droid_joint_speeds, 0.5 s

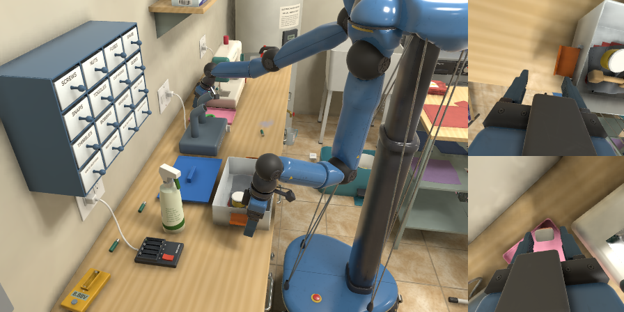R joints 17 51 28 -6 -55 15, 746 -439 46, 37 -21 -91, -48 -87 0, 55. L joints 41 -2 121 9 -110 -38, 366 423 82, 21 -1 -98, -1 -100 1, 70. Torso joints 759. Base. Camera 273 1251 884, 14 -82 -55, -99 -17 0

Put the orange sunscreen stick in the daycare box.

[0.00, 0.03, -0.07, 0.00, 0.04, 0.01, 0.84, 0.00, 0.00, 0.00, 0.00, 0.00, 0.00, 0.26, 0.000, 0.000, 0.000, 0.000]
